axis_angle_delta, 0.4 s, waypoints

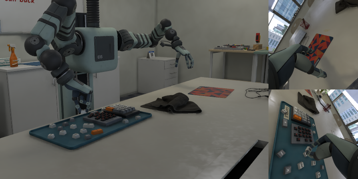R 432 -424 62, 0 1 -100, 70 72 0, 5, tips 13 26 104, 13 50 106, 6 37 56, -9 35 50. L 377 378 128, 1 0 -100, -100 8 -1, 77, tips 12 6 104, 17 -82 106, 4 -85 105, -11 -85 102. Base. Camera 1171 -1070 334, -61 77 -20, 78 62 -1

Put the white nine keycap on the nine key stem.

right position: 2.5 5.3 -0.8; rotation: -0.01 -0.01 1.00 37.2; gripper: 0.0; thumb: 0.1 0.7 -0.2; index: 0.1 -0.7 -0.2; middle: 0.0 0.0 0.0; ring: 0.0 0.0 0.0
left position: 0.0 0.0 0.0; gripper: 7.7; thumb: 0.0 0.0 0.0; index: 0.0 -0.3 -0.1; middle: 0.0 0.0 0.0; ring: -0.1 0.0 0.0
base: 0.0 0.0 0.0
